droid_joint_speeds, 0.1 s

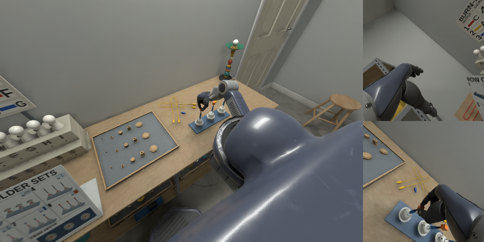R joints 95 48 -62 87 58 -73 -23, 420 -532 178, 2 -1 -100, 100 -7 2, 0, tips 17 37 124, 16 58 125, 7 45 63, -10 43 56, -22 42 50. L joints 82 27 -73 134 -40 -82 33, 397 458 393, 34 71 -62, -45 -46 -77, 96, tips 15 12 123, 21 -106 124, 4 -106 125, -13 -107 122, -28 -104 102. Torso joints 610. Base. Head -43 49. Camera 88 -53 718, 48 -45 -76, -68 -73 0

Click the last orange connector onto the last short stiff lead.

[0.00, -0.05, -0.02, -0.03, -0.03, 0.04, -0.04, 1.00, 0.000, 0.000, 0.000, 0.000, 0.000, 0.000, 0.000, 0.000, 0.000, 0.000, 0.000, 0.000, 0.000, 0.000, 0.000, -0.02, 0.01, 0.00, 0.00, 0.00, -0.01, 0.00, 0.00, 0.000, 0.000, 0.000, 0.000, 0.000, 0.000, 0.000, 0.000, 0.000, 0.000, 0.000, 0.000, 0.000, 0.000, 0.000, -0.001, 0.000, 0.000, 0.00, 0.00, 0.00]
